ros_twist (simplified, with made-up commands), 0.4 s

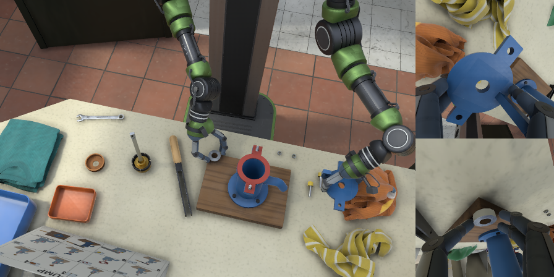R 466 -11 47, 35 47 -81, -67 73 13, 41, tips 0 -27 144, 12 33 147, -12 30 146. L 550 370 161, 12 -17 -98, 48 -85 20, 66, tips 0 43 143, 12 -41 145, -12 -38 145. Camera 1038 63 1277, -45 -8 -89, -18 98 1

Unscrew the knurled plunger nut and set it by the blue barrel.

right_twist: {linear: {x: 0.000, y: 0.000, z: 0.003}, angular: {x: 0.00, y: 0.00, z: 0.00}}
right_gripper: {position: 0.057}
right_thumb: {thumb_x: 0.000, thumb_y: -0.012, thumb_z: 0.001}
right_index: {index_x: 0.000, index_y: -0.003, index_z: 0.000}
right_middle: {middle_x: 0.000, middle_y: 0.000, middle_z: 0.000}
left_twist: {linear: {x: 0.000, y: -0.001, z: 0.000}, angular: {x: 0.00, y: 0.00, z: 0.00}}
left_gripper: {position: 0.051}
left_thumb: {thumb_x: 0.000, thumb_y: 0.000, thumb_z: 0.000}
left_index: {index_x: 0.000, index_y: 0.000, index_z: 0.000}
left_middle: {middle_x: 0.000, middle_y: 0.000, middle_z: 0.000}
